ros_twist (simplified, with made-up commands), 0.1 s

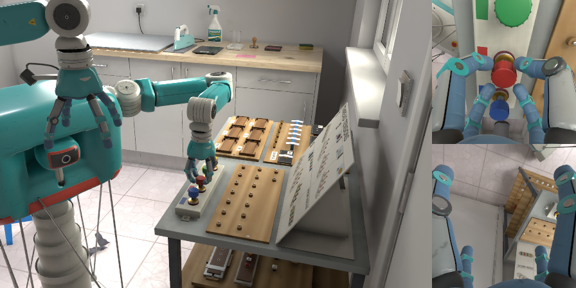R 438 -88 1156, 0 0 -100, 0 100 0, 126, tips 0 -73 123, 72 0 123, 0 72 123, -72 0 123. L 373 297 870, -1 -1 -100, 22 98 -1, 36, tips 0 25 123, 25 0 123, 0 -24 123, -25 0 123. Base. Camera 1072 -431 1450, -60 68 -42, 75 67 2

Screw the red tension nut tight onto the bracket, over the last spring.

right_twist: {linear: {x: 0.000, y: 0.000, z: 0.000}, angular: {x: 0.00, y: 0.00, z: 0.00}}
right_gripper: {position: 0.126}
right_thumb: {thumb_x: 0.000, thumb_y: 0.000, thumb_z: 0.000}
right_index: {index_x: 0.000, index_y: 0.000, index_z: 0.000}
right_middle: {middle_x: 0.000, middle_y: 0.000, middle_z: 0.000}
right_ring: {ring_x: 0.000, ring_y: 0.000, ring_z: 0.000}
left_twist: {linear: {x: -0.004, y: -0.005, z: 0.005}, angular: {x: -0.01, y: 0.01, z: 0.22}}
left_gripper: {position: 0.036}
left_thumb: {thumb_x: 0.000, thumb_y: 0.000, thumb_z: 0.000}
left_index: {index_x: 0.000, index_y: 0.000, index_z: 0.000}
left_middle: {middle_x: 0.000, middle_y: 0.000, middle_z: 0.000}
left_ring: {ring_x: 0.000, ring_y: 0.000, ring_z: 0.000}
cmd_vel: {linear: {x: 0.000, y: 0.000}, angular: {z: 0.00}}
